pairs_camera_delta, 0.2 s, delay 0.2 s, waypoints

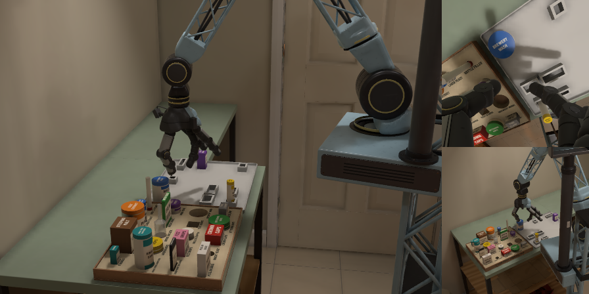R -116 49 1566, 1 94 34, 69 -25 68, 46, tips 0 -36 176, 30 124 158, 0 33 178, -30 122 160. Camera 717, -1 -94 -34

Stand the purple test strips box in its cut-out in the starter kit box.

position x=+20 y=-32 z=+116 rotation rx=-0.3 ry=-13.2 rz=-5.1 grip=+1 thumb thumb_x=+0 thumb_y=-1 thumb_z=+0 index index_x=+0 index_y=+1 index_z=-1 middle middle_x=+0 middle_y=+1 middle_z=+0 ring ring_x=+0 ring_y=+3 ring_z=-2
